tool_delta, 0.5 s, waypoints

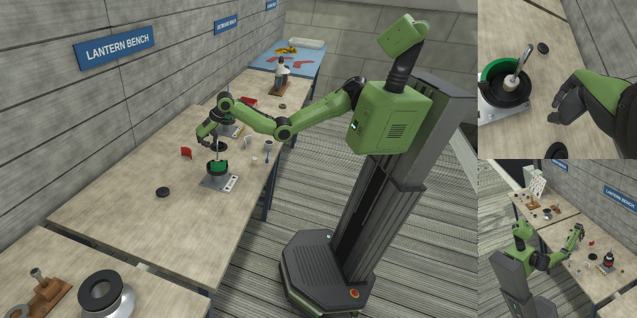R -101 655 978, 11 97 22, -92 18 -34, 9, tips 15 20 125, 20 44 119, 5 42 114, -10 38 59. Base. Camera 778, 3 59 80, 100 -5 0

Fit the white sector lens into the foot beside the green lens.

R487475508502505513499t500500500i500500499m500500500r500500500 B500500500
